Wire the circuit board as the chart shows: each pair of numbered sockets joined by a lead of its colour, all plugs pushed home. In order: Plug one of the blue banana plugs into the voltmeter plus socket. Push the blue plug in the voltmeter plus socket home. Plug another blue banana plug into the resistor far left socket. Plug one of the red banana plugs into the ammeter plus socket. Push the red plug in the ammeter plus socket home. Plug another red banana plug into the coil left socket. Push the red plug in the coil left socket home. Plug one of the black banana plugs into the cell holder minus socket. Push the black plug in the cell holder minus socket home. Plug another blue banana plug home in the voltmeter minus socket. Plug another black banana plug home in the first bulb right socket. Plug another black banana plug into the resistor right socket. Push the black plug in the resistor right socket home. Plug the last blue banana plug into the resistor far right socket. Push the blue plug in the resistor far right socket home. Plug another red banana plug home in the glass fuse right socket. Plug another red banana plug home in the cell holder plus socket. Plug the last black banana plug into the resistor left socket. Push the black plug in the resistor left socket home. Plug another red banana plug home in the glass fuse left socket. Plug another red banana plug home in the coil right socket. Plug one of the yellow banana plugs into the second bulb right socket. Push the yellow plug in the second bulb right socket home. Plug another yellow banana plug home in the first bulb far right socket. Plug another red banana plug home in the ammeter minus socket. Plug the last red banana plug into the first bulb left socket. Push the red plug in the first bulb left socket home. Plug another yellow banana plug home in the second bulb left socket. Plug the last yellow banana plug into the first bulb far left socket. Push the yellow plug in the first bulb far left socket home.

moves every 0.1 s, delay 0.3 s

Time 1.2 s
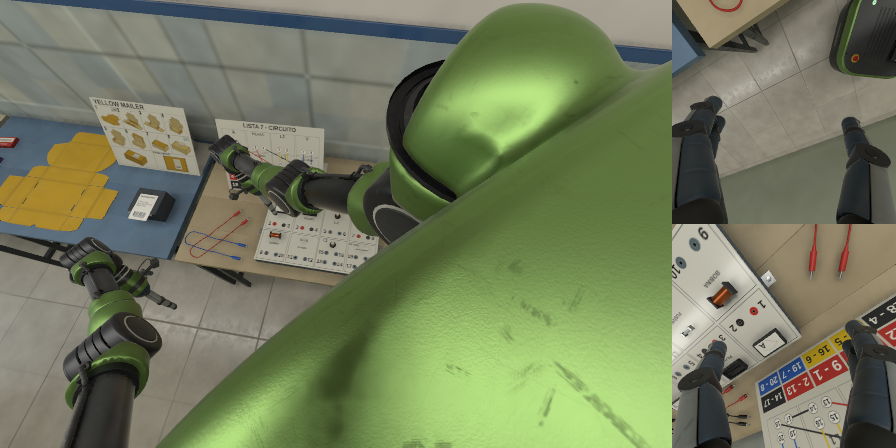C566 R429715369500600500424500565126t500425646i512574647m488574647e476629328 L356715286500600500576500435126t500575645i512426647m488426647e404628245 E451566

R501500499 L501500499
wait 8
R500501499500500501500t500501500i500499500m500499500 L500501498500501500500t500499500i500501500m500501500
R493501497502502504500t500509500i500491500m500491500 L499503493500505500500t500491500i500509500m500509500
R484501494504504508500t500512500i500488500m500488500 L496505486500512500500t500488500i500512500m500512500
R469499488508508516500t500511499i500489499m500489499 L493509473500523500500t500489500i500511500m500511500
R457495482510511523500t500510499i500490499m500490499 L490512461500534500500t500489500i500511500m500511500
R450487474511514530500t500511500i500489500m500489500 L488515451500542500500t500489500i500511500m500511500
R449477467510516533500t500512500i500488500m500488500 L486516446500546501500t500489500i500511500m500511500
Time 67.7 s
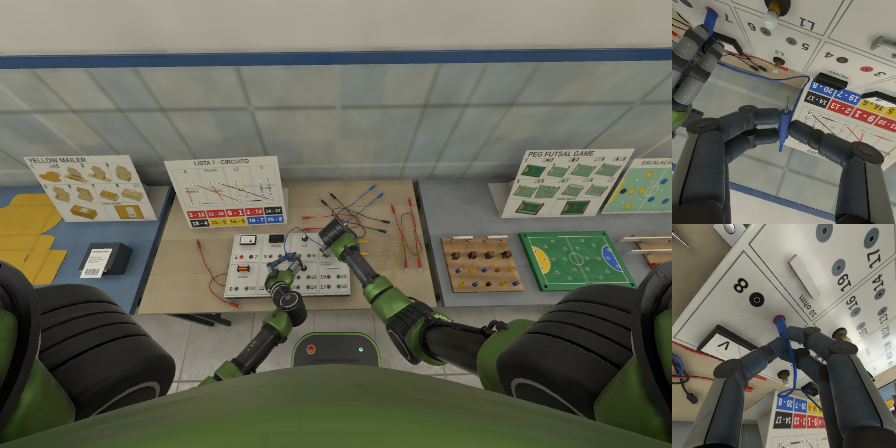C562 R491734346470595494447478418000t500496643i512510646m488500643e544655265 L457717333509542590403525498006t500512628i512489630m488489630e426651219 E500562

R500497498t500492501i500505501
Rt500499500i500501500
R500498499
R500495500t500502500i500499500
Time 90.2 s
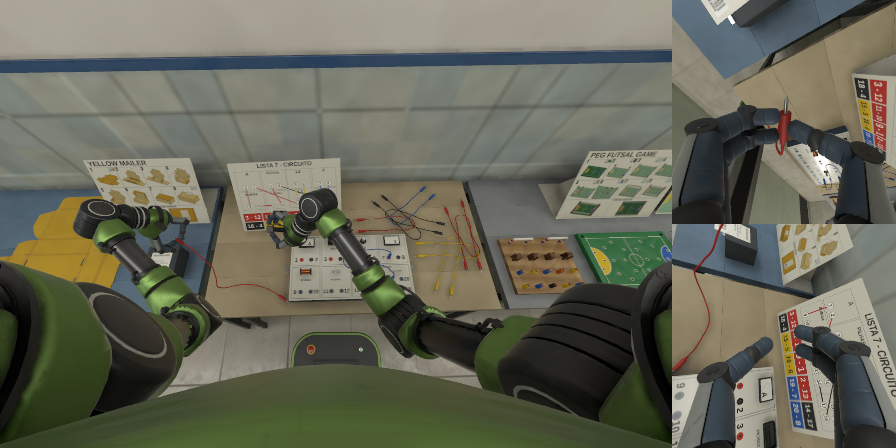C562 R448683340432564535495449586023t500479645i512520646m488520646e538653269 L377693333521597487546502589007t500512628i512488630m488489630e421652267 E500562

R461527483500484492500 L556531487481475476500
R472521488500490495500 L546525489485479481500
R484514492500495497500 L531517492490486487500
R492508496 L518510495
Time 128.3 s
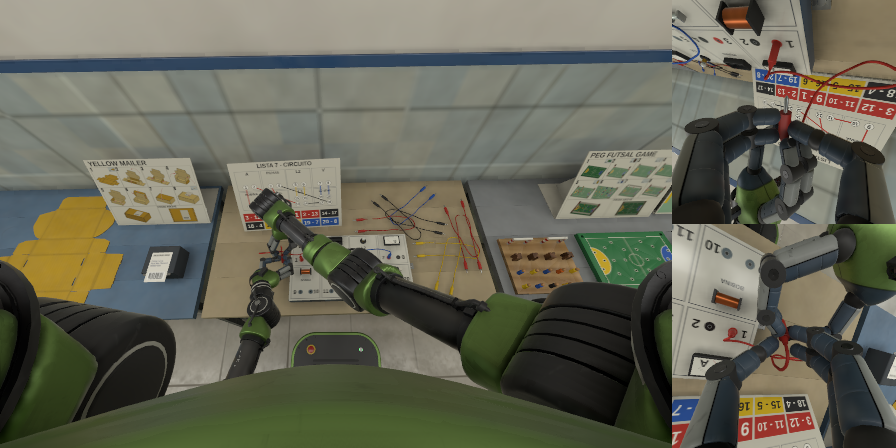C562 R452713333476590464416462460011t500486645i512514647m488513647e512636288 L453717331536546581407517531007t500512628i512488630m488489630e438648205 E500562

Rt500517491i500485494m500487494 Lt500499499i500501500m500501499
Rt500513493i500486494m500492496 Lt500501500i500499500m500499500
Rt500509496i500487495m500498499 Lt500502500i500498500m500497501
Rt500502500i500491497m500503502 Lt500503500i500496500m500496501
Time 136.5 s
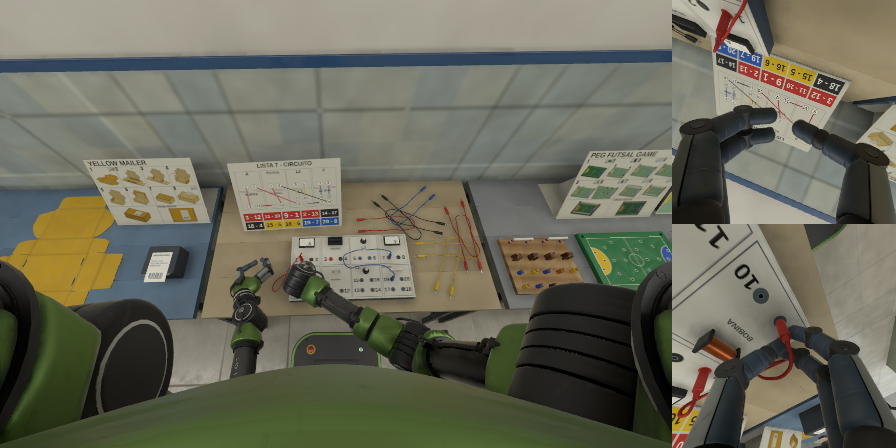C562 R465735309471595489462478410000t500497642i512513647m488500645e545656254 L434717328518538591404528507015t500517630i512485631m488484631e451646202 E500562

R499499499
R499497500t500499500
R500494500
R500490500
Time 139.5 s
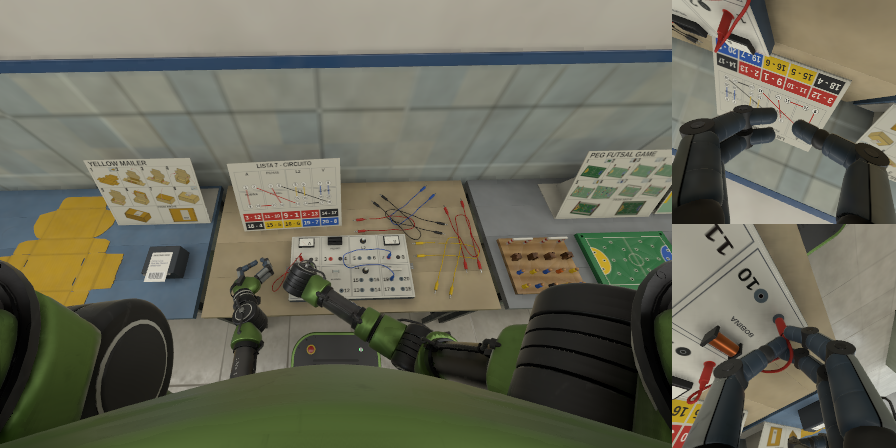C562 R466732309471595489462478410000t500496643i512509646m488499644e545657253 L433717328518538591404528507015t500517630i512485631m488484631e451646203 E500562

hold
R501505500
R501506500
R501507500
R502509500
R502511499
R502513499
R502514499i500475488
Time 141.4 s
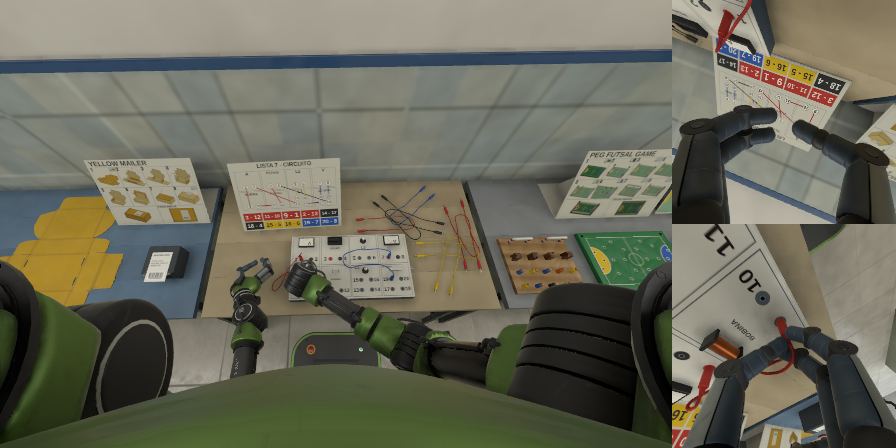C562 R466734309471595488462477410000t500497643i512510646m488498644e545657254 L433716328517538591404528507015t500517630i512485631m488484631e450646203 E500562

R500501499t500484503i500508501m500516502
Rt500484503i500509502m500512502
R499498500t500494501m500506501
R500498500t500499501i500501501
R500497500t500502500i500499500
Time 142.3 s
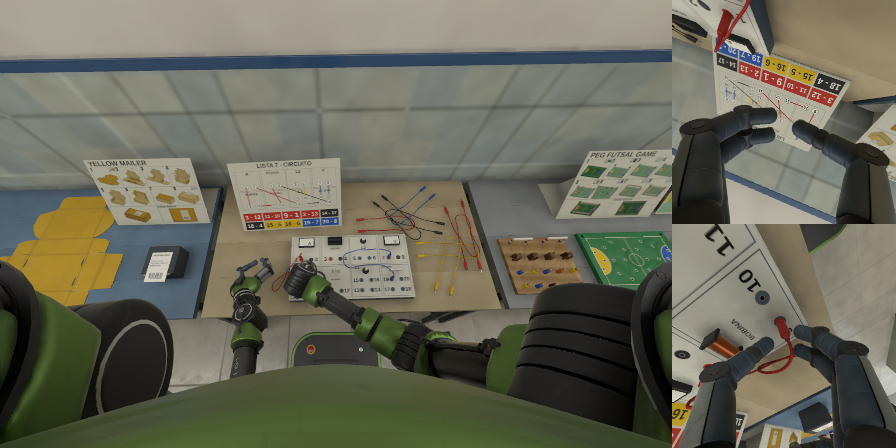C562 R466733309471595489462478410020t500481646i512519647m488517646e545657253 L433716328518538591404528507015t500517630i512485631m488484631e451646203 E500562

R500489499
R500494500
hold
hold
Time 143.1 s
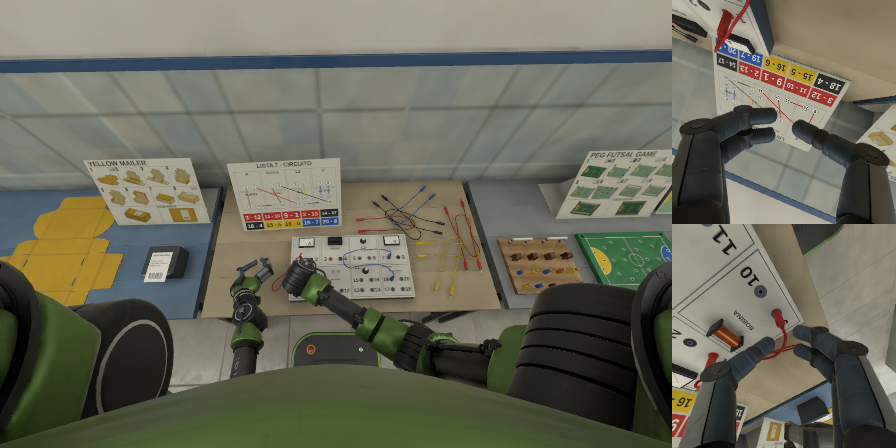C562 R466727309471595489462478410019t500481645i512518647m488517646e547657252 L433717328518538591404528507015t500517630i512485631m488484631e451646203 E500562

R500492499
R500494499
R500496499
R501498500
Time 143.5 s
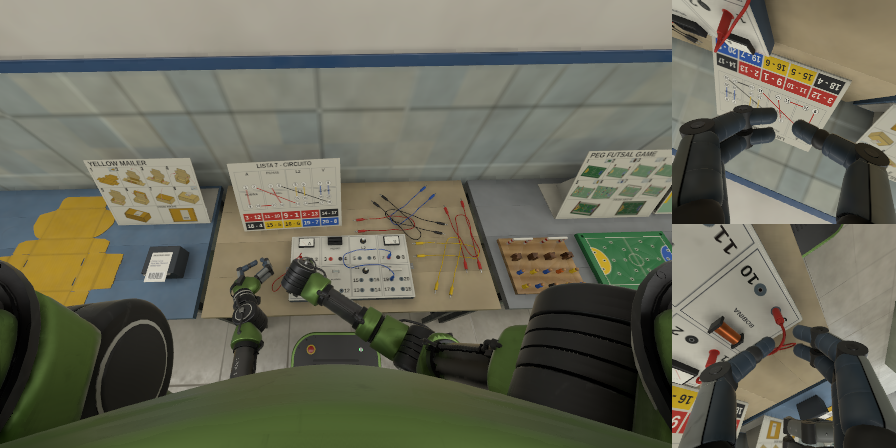C562 R466725309471595489462478410019t500481645i512518647m488517646e547657252 L433717328518538591404528507015t500517630i512485631m488484631e451646203 E500562

hold
hold
hold
hold
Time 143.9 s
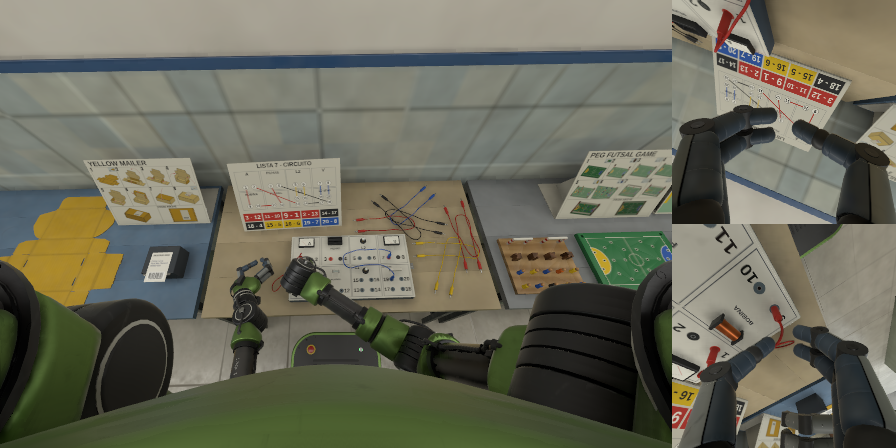C562 R466724309471595489462478410019t500481645i512518647m488517646e547657252 L433717328518538591404528507015t500517630i512485631m488484631e451646203 E500562

Rt500492503i500508503m500508503
Rt500474505i500526505m500526505
Rt500457503i500544502m500539503
Rt500457498i500545497m500546497
Rt500469495i500532495m500534495
Rt500483496
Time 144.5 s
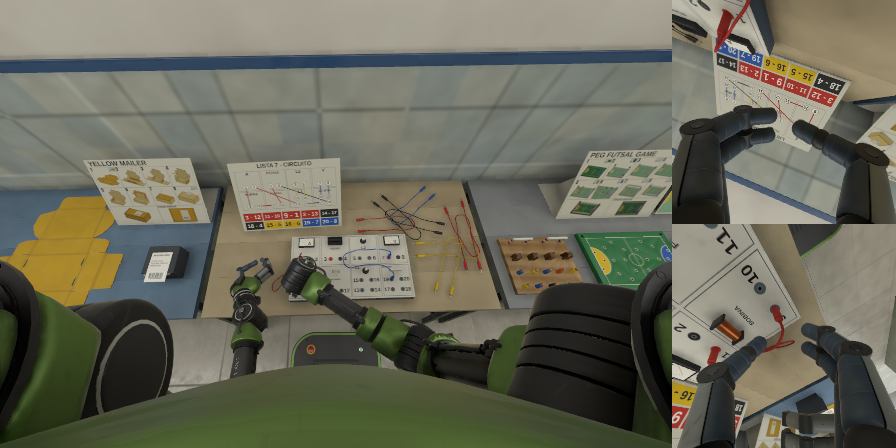C562 R466723309471595489462478410038t500472649i512527650m488527650e547657252 L433717328518538591404528507015t500517630i512485631m488484631e451646203 E500562

Rm500507498
Rt500497499
hold
Lt500506506i500494506m500494506
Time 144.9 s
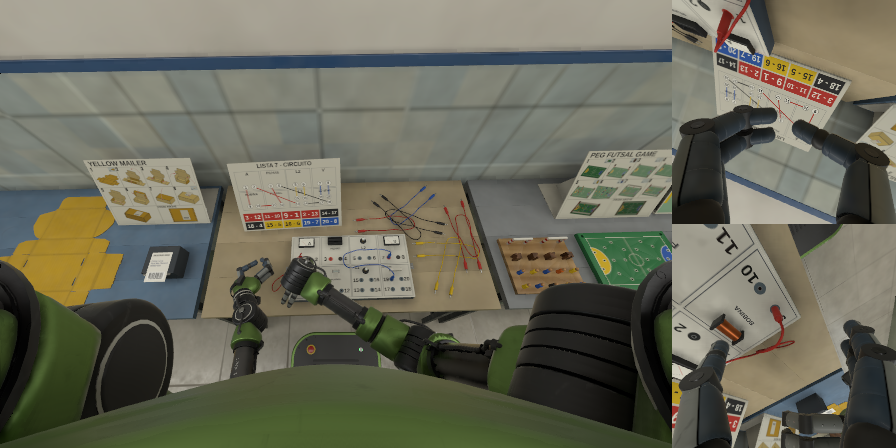C562 R466724309471595489462478410126t500426646i512573647m488573647e547657252 L433717328518538591404528507015t500517630i512485631m488484631e451646203 E500562

Lt500525516i500475516m500476516
Lt500545517i500460517m500460517
Lt500546509i500454509m500455509
Lt500531501m500469501
hold
Lt500508498i500490498m500490498
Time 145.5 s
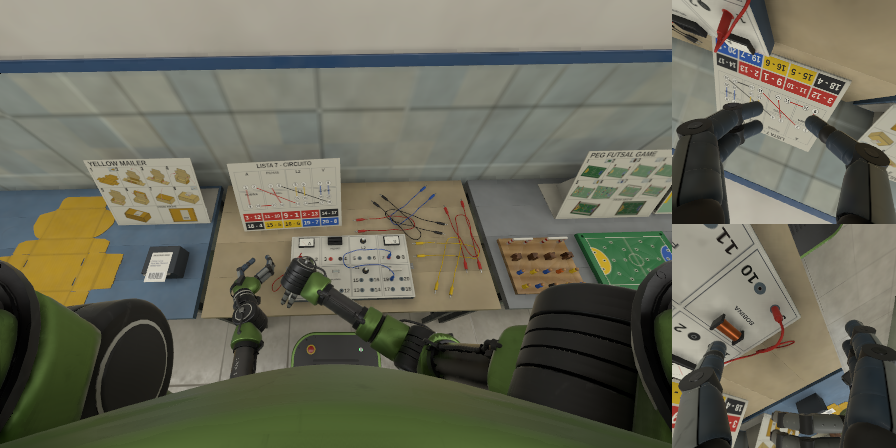C562 R466724309471595489462478410126t500425646i512574647m488574647e547657252 L433717328518538591404528507062t500541645i512462646m488462646e451646203 E500562

hold
R501501500500501501500t500504500i500496500m500496500 Lt500498499i500503499m500503499
R506499500500505503500t500512500i500488500m500488500 L503498501500499498500t500489500i500511500m500511500
R512497501499510506500t500512500 L506495503499498495500t500488500i500511500m500511500
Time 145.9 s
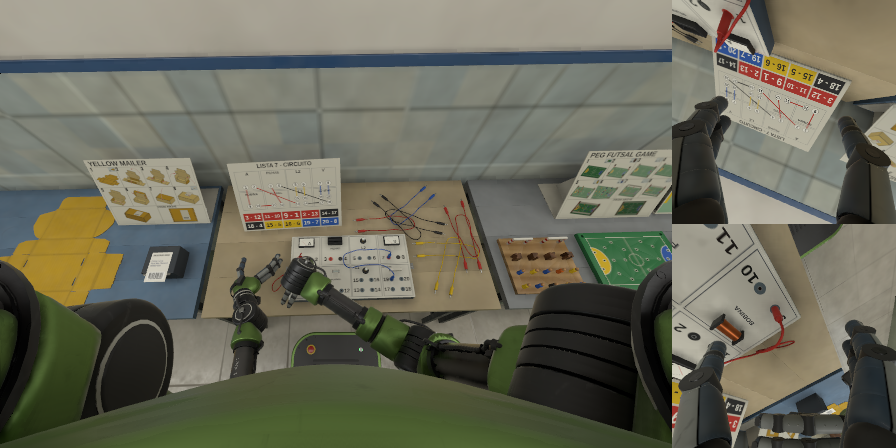C562 R466724309471595489462478410126t500425646i512574647m488574647e547657252 L433717328518538591404528507123t500571647i512431648m488432648e451646203 E500562

R524493502498520511500t500511499i500490499m500490499 L513487507496495488500t500489499i500510499m500510499
R533489503497529516500t500511499i500490499m500489499 L521480510494493481500t500489499i500510499m500510499
R542486504497537520500t500511500i500490500m500489500 L530473514491490473500t500489500i500511500m500511500
R546485505496541521500t500512500i500489500m500488500 L538467517489487467500t500487500i500512500m500512500
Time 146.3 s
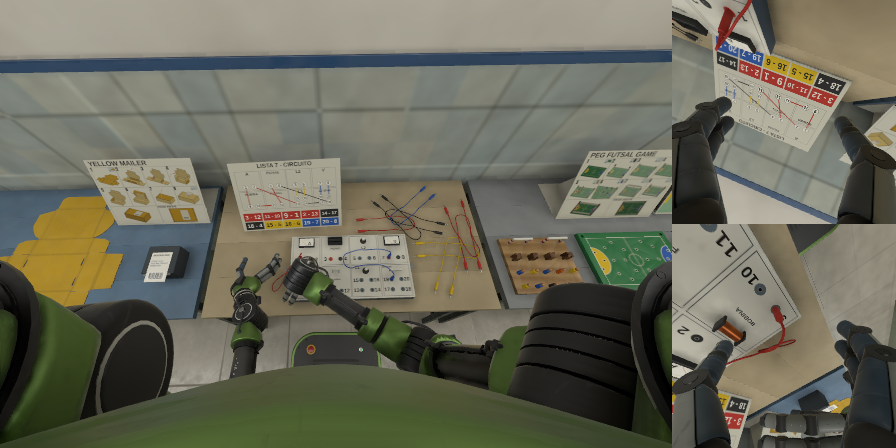C562 R468723309468594490459477412111t500435646i512563647m488563647e549657251 L434716328517538591405530506110t500564646i512437647m488437647e450646202 E500562

R548484505496543521500t500513497i500488498m500487497 L544461520487486462500t500487500i500513500m500513500
R548484506495544520500t500512493i500489495m500488493 L549458522486485458500t500488500i500512500m500512500
R547484506495545520500t500513486i500488488m500486486 L550456523486484456500t500488500i500512500m500512500
R546485507495545519500t500512487i500488486m500488487 L551455523486484455500t500488500i500512500m500512500
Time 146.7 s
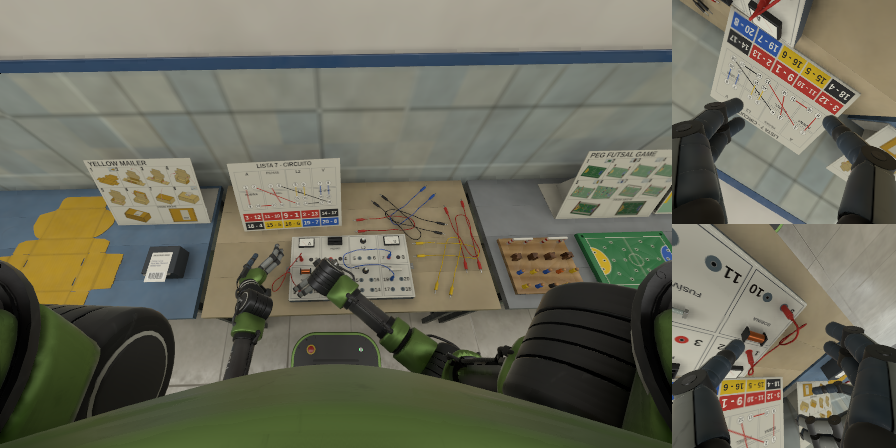C562 R479719311449586502436463433085t500448646i512551647m488551647e561657242 L441708332517540590416553492084t500551645i512450647m488450647e442647203 E500562

R544485507495545519500t500511491i500489489m500490491 L550454523485484455500t500488500i500512500m500512500
R543486508495545519500t500510496i500490495m500490497 L549453523485484455500t500488500i500512500m500512500
R542486509495545519500t500510499i500490499m500488500 L548453523486484456500t500489500i500512500m500512500
R541486511495546519500t500512500i500488500m500489500 L547454524486483456500t500493498i500506499m500506499
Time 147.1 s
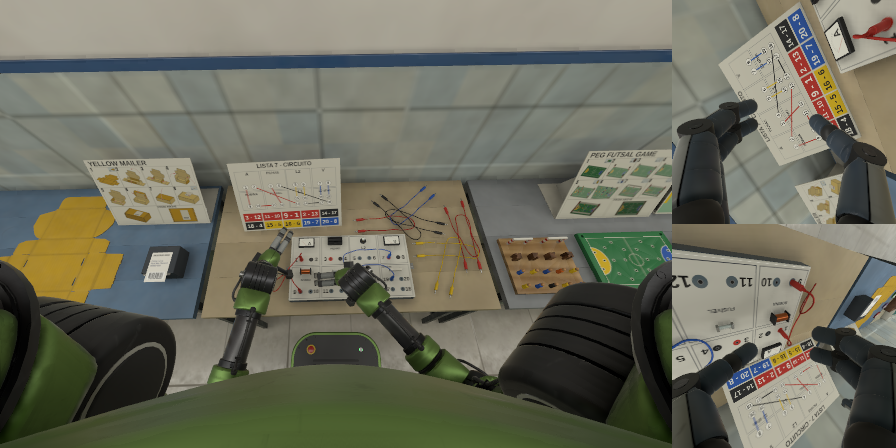C562 R494713313437573527422444472051t500466633i512534636m488532634e571654228 L457694340521544587452583470053t500535645i512465647m488465647e438650212 E500562

R540486512495546519500t500503499i500498499m500498499 L547454524486483456500t500498500i500502500m500502500
R538487514495546519500t500509495i500493497m500494497 L546454524485483455500t500494499i500505499m500505499
R536488515496545519500t500502499i500499499m500499499 L546454524485483455500t500485495i500512497m500512497
R535488517496545519500t500508497i500493498m500493498 L545456524486483456500t500498500i500502500m500502500
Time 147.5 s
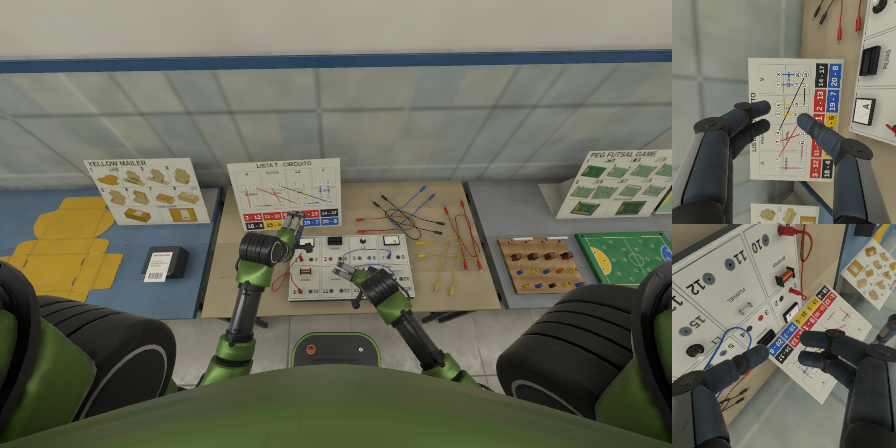C562 R508707317443563554433427514025t500478630i512522631m488520631e574651218 L473679347528545585503588452027t500522645i512478646m488478646e440655225 E500562

R533489519496545520500t500499503i500499502m500499502 L542459523487484459500t500505502i500498501m500498501
R531489521496545521500t500502500i500498500m500498500 L537465520488486464500m500495502
R529490523497544521500t500508496i500493497m500493497 L526474515491489473500
R527490524497544522500t500498502i500499501m500501501 L516484509495493483500
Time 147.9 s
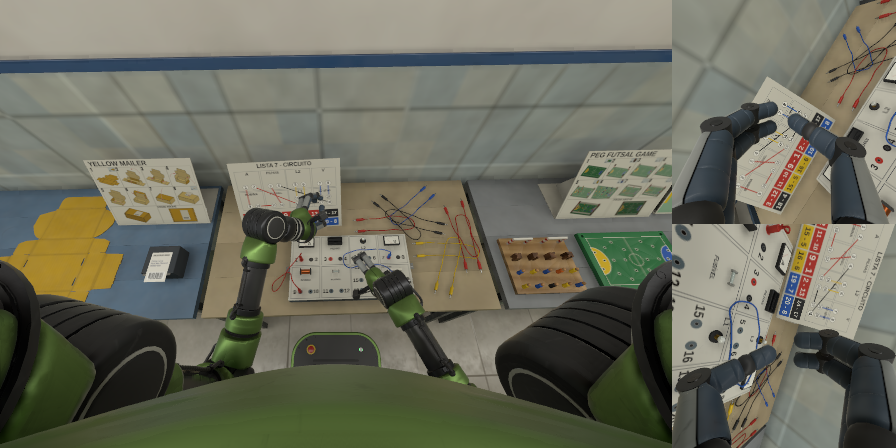C562 R519703322461556573461418542016t500484627i512518629m488516629e572649212 L487665353533544583547569445011t500513642i512485645m488485645e443657239 E500562

R526491526497544522500t500496503 L507493504498496491500
R524492528496544523500
R522492531496543524500
R520493533496542524500i500501500m500501500
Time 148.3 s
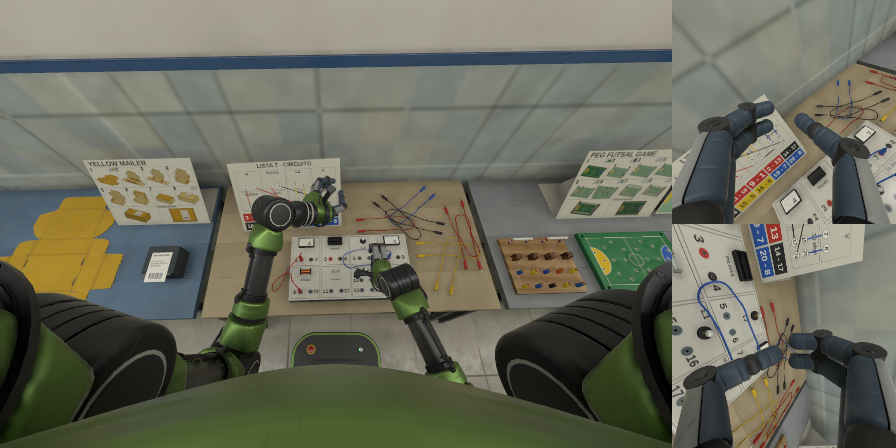C562 R531699330492554584512417555005t500489626i512512628m488511628e568650213 L499653360537541583577537448023t500520645i512481646m488481647e444657245 E500562

R518494535496542525500
R516495537495542525500 L500501500
R515495538494541526500
R513495540493541527500
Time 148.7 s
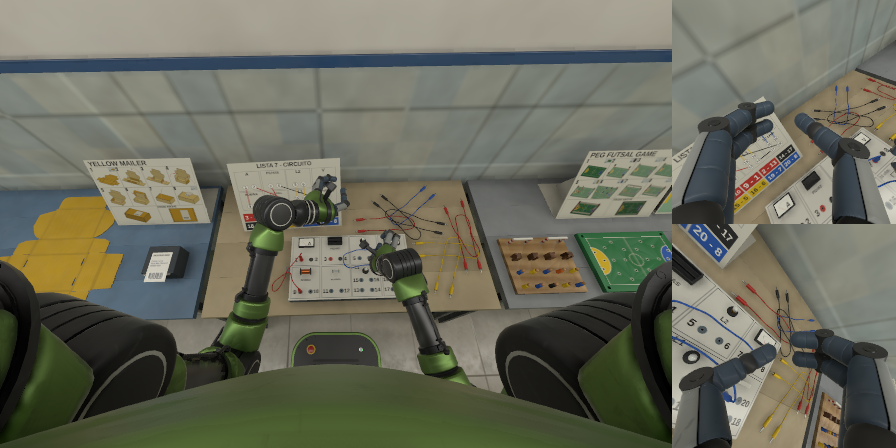C562 R539696340517559579557429541014t500484630i512515631m488515631e562653220 L500653360537540584579534449023t500521645i512481646m488481647e444657246 E500562

R512496541492540527500
R511497543491540528500
R510497544489539528500
R510498545488539528500
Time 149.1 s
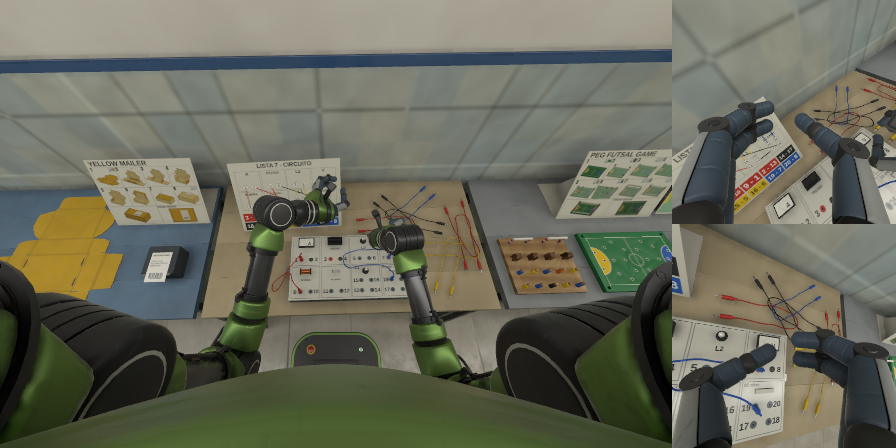C562 R544695352532571563587452510015t500484630i512515631m488516631e557656235 L500653360537540584579534449023t500521645i512481646m488481647e444657246 E500562

R509498545486538528500
R508498545484537527500
R507498544483535527500
R506499541482532525500
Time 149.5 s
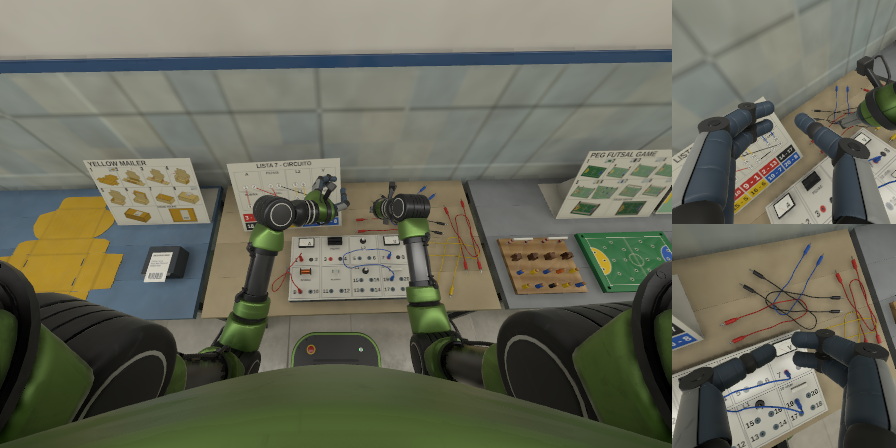C562 R548694366530587539594480473015t500484630i512515631m488516631e554657255 L500653360537540584579534449023t500521645i512481646m488481647e444657245 E500562

R506499533485526520500
R504499523488519514500
R502499512493511508500
hold
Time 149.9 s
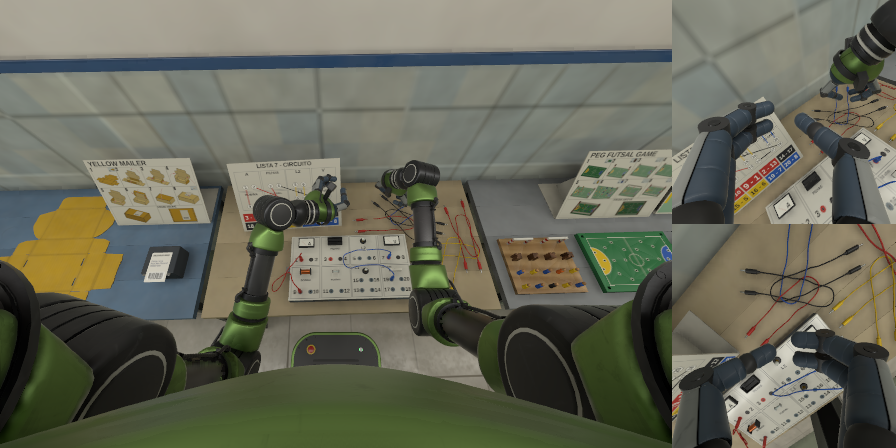C562 R550694380512599512579498439015t500484630i512515631m488516631e556652277 L500653360537540584579534449023t500521645i512481646m488481647e444657245 E500562

R500500501
hold
hold
hold
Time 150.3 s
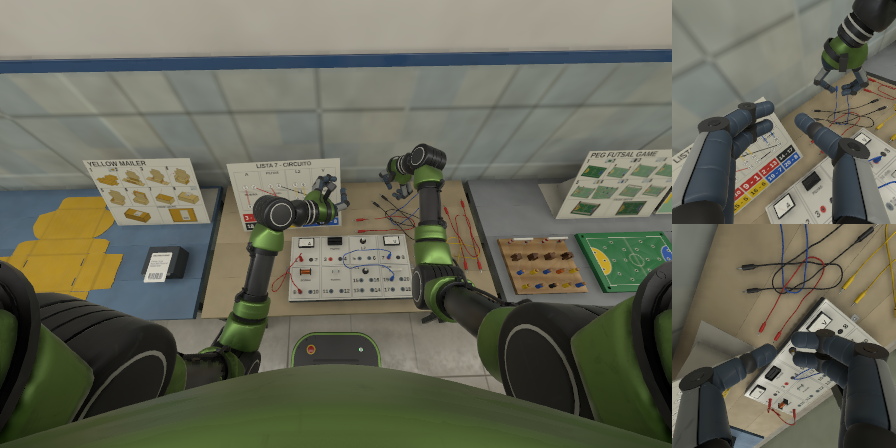C562 R550694386500600500568500426015t500484630i512515631m488516631e557648287 L500653360537540584579534449023t500521645i512481646m488481647e444657245 E500562

B501497500
B505489500
B511478500
B517467500
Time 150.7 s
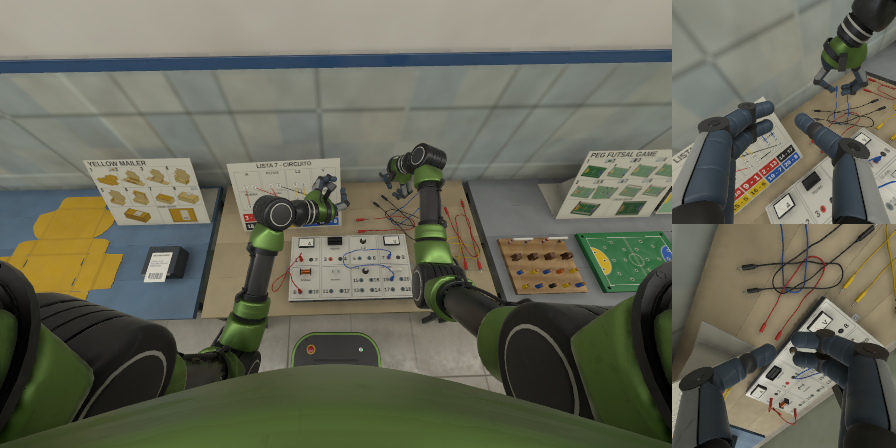C562 R550694386500600500567500426015t500484630i512515631m488516631e557648287 L500653360537540584579534449023t500521645i512481646m488481647e444657245 E500562

B522457500
B526450500
B529445500
B530442500
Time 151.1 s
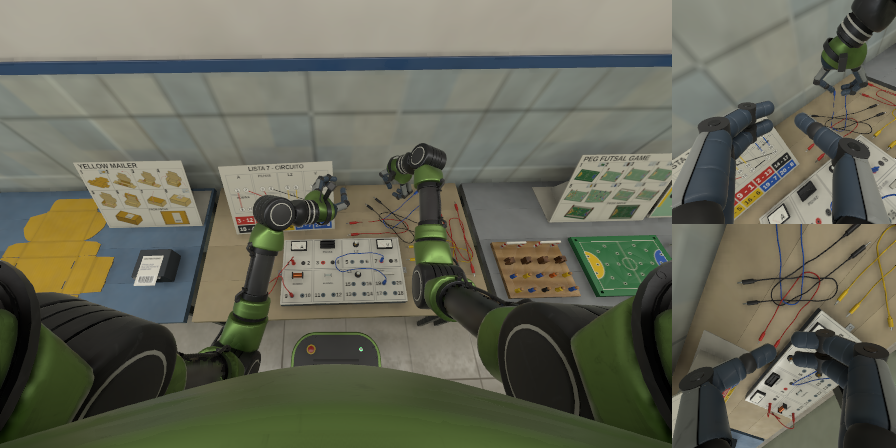C562 R551694386500600500568500426015t500484630i512515631m488516631e556648287 L500652360537540584579534449023t500521645i512481646m488481647e443657245 E500562

B529442500
B528445500
B526450499
B522457499
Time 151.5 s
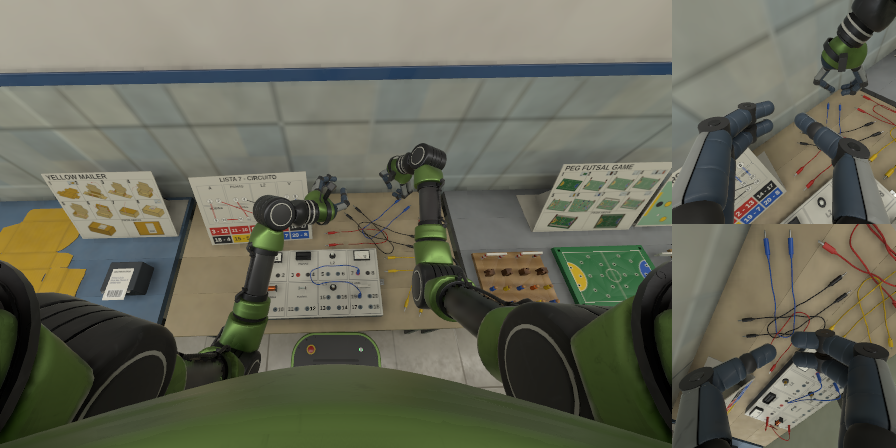C562 R550694386500600500568500426015t500484630i512515631m488516631e554648286 L500653360537540584579534449023t500521645i512481646m488481647e441657244 E500562

B517466500
B511477501
B506489500
hold
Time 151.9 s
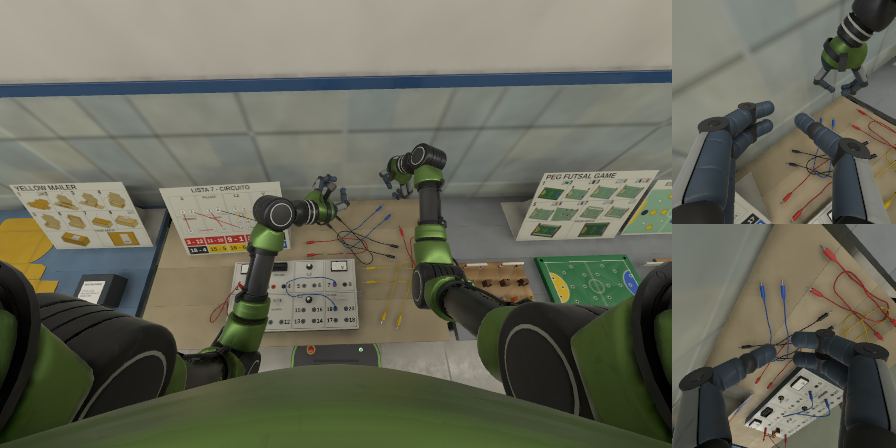C562 R550694386500600500568500426015t500484630i512515631m488516631e556648287 L499653360536540584579534449023t500521645i512481646m488481647e443657245 E500562

hold
hold
hold
hold
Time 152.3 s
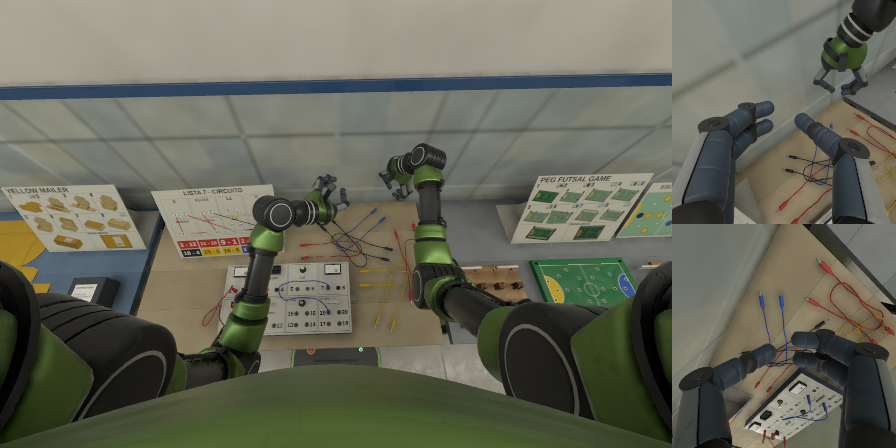C562 R550694386500600500568500426015t500484630i512515631m488516631e557648287 L500653360537540584579534449023t500521645i512481646m488481647e444657245 E500562

hold
hold
hold
R499501499 L499501499
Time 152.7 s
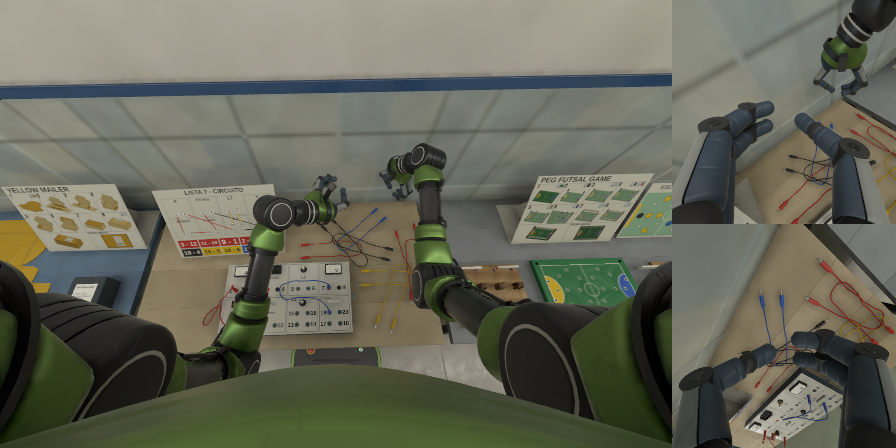C562 R550694386500600500568500426015t500484630i512515631m488516631e557648287 L500653360537540584579534449023t500521645i512481646m488481647e444657245 E500562

R500504499e500504500 L500505499e500504500
R500510499e500510500 L500510499e500510500
R500518499e500517500 L500518499e500518500
R500525499e500523500 L500524499e500523500
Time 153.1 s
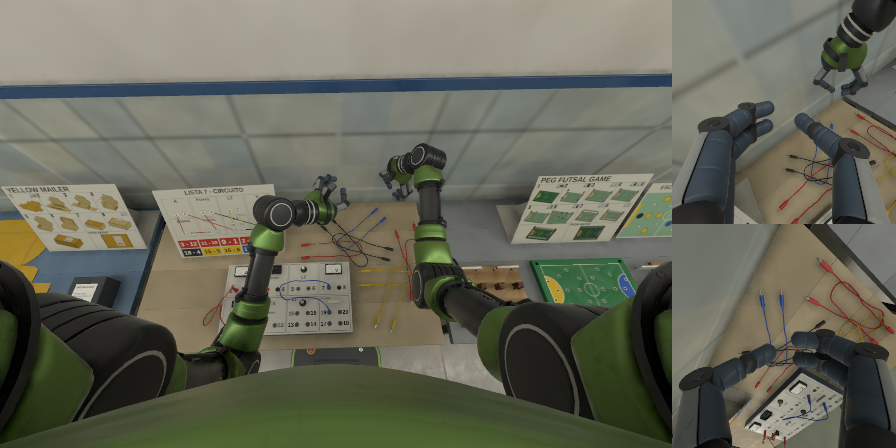C562 R550694386500600500568500426015t500484630i512515631m488516631e558648287 L500653360537540584579534449023t500521645i512481646m488481647e445657245 E500562

R500531499e500526500 L500531499e500526499
R500533499e500527500 L500533499e499527498
R500532499e500527500 L500532499e500527498
R500528499e500527500 L500528499e500527500
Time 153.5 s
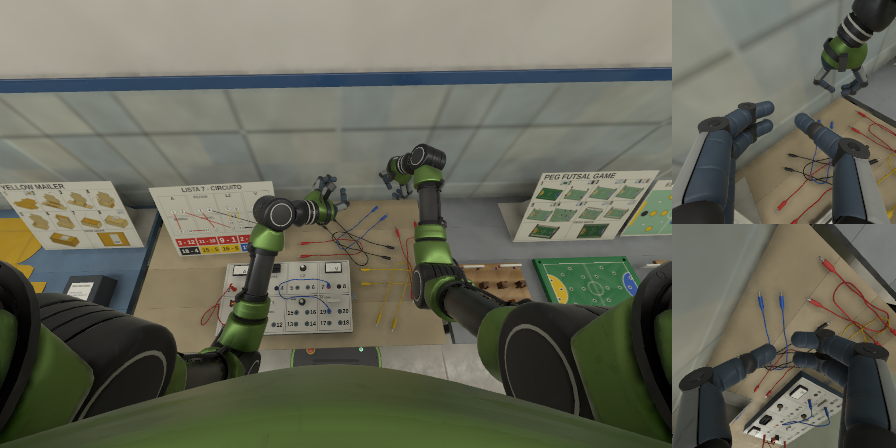C562 R550694386500600500568500426015t500484630i512515631m488516631e557648287 L500653360537540584579534449023t500521645i512481646m488481647e444657245 E500562

R500527499e500527500 L500527498e500527500
R500527499e500527500 L500528498e500527500
R500527499e500527500 L500527499e500527500
R500527499e500527500 L500528499e500527500
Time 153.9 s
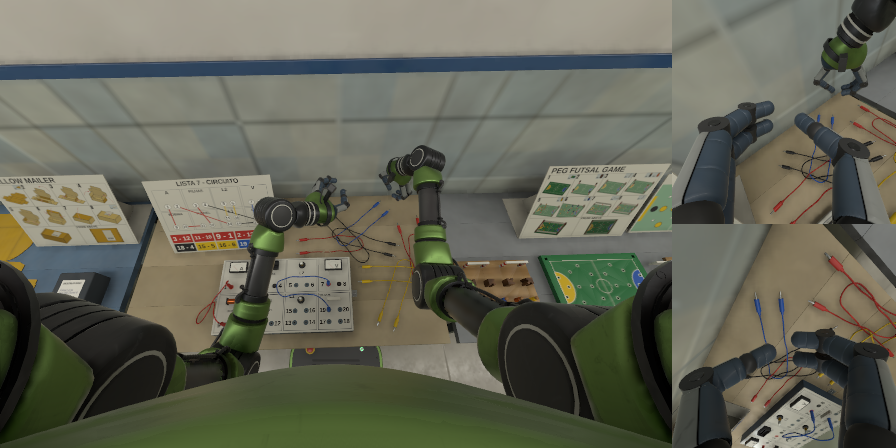C562 R550696386500600500568500426015t500484630i512515631m488516631e557647287 L500654360537540584579534449023t500521645i512481646m488481647e444656245 E500562

R500527499e500527500 L500528499e500527500
R500528499e500527500 L500528499e500527500
R500527499e500527500 L500527499e500527500
R500527499e500527500 L500526499e500527501
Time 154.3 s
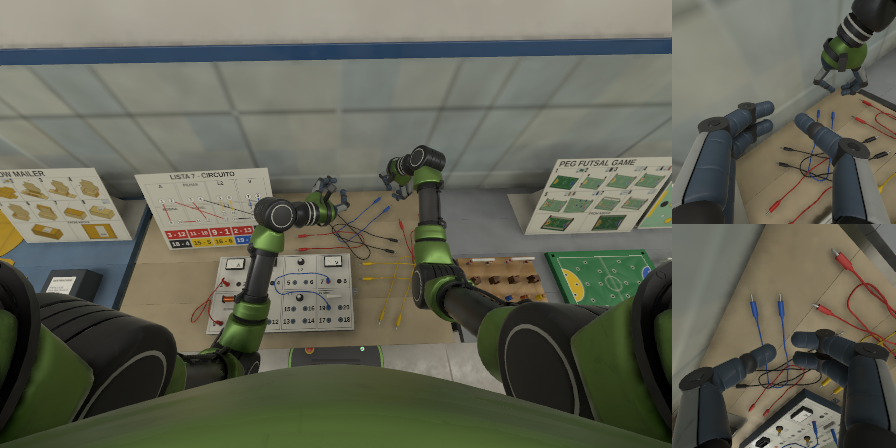C562 R550696386500600500568500426015t500484630i512515631m488516631e557647287 L500654360537540584579534449023t500521645i512481646m488481647e444656245 E500562

R500526499e500527500 L500527499e500527501
R499527499e500527500 L499527499e500527500
R499527499e500527500 L499527499e500527500
R499526499e500527500 L499526499e500527501
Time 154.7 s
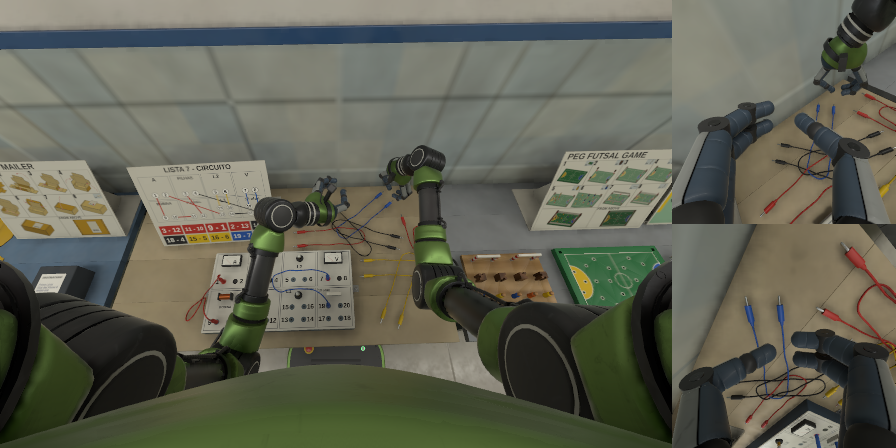C562 R550696386500600500568500426015t500484630i512515631m488516631e557647287 L500654360537540584579534449023t500521645i512481646m488481647e444656245 E500562

R500522499e500527501 L500522499e501527502
R500515499e500521501 L500516499e501522503
hold
hold
